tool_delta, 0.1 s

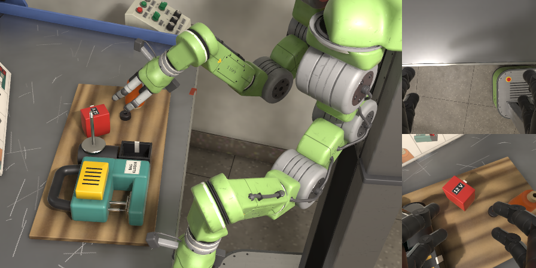R -118 850 1115, -61 75 26, 41 1 91, 63, tips 18 -43 147, 18 37 146, -18 37 147, -18 -37 146. L 19 921 612, -20 98 1, 11 1 99, 126, tips 18 74 147, 18 -74 147, -18 -74 147, -18 74 147. Base. Camera 1008, 4 66 75, 100 -6 0

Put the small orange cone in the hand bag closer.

R516553516491503508503t500502500i500505500m500503500r500496500 L500500500500500500500 B500500500
